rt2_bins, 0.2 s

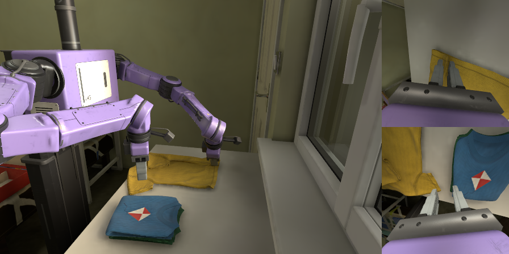R 365 -174 877, -6 14 -99, 37 -92 -15, 36. L 571 97 800, 0 51 -86, 0 -86 -51, 15. Base. Camera 642 -786 1258, -18 93 -33, 98 20 1

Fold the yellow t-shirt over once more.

0 117 138 119 121 126 139 156 126 106 141 101 126 128 213 128 128 128
